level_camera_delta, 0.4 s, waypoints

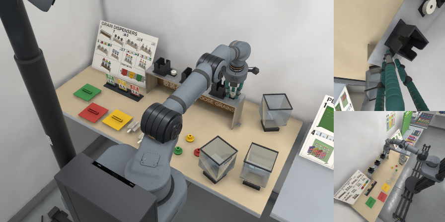R 314 978 1144, 8 97 23, -71 -10 70, 34. Base. Camera 1164, 0 69 72, 100 1 0

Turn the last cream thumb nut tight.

R501499500492410479500 B500500500
